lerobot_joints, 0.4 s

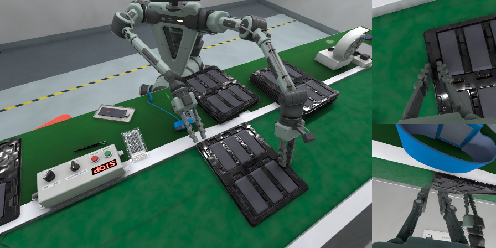R joints 102 -12 -116 57 -107 22 50, 726 306 56, 60 60 -53, -71 70 -1, 23. L joints -66 146 2 36 156 -54 22, 711 634 20, 27 27 -92, 71 -71 0, 16. Torso joints 214. Camera 1167 370 631, -63 -16 -76, -28 96 2
{"right_j1.pos": 101.9, "right_j2.pos": -12.2, "right_j3.pos": -116.3, "right_j4.pos": 57.0, "right_j5.pos": -106.6, "right_j6.pos": 22.1, "right_j7.pos": 49.7, "right_grip.pos": 20, "left_j1.pos": -66.0, "left_j2.pos": 145.6, "left_j3.pos": 2.3, "left_j4.pos": 35.5, "left_j5.pos": 156.0, "left_j6.pos": -54.3, "left_j7.pos": 21.5, "left_grip.pos": 14, "t1.pos": 214.4}

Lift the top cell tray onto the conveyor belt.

{"right_j1.pos": 106.7, "right_j2.pos": -6.0, "right_j3.pos": -115.1, "right_j4.pos": 69.4, "right_j5.pos": -114.2, "right_j6.pos": 24.8, "right_j7.pos": 59.4, "right_grip.pos": 20, "left_j1.pos": -66.5, "left_j2.pos": 146.6, "left_j3.pos": -0.5, "left_j4.pos": 35.1, "left_j5.pos": 159.2, "left_j6.pos": -53.2, "left_j7.pos": 20.8, "left_grip.pos": 0, "t1.pos": 215.1}
